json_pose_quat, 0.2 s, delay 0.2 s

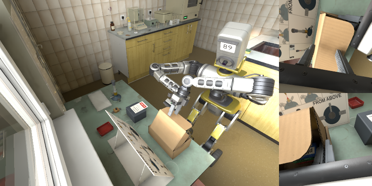R 475 -124 112, 87 -6 -49, -7 -100 -1, 2. L 472 -43 211, 42 -2 -91, -91 4 -42, 53. Base. Camera 962 297 831, -46 -62 -63, -78 62 -4
{"right": {"position": [0.475, -0.124, 0.112], "rotation": [0.013, 0.862, -0.036, 0.506], "gripper": 0.002}, "left": {"position": [0.472, -0.043, 0.211], "rotation": [0.148, -0.674, 0.706, -0.158], "gripper": 0.053}, "base": [0.000, 0.000, 0.000]}

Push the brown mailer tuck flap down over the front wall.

{"right": {"position": [0.475, -0.123, 0.112], "rotation": [0.012, 0.861, -0.036, 0.507], "gripper": 0.000}, "left": {"position": [0.482, -0.043, 0.182], "rotation": [0.148, -0.675, 0.705, -0.160]}}
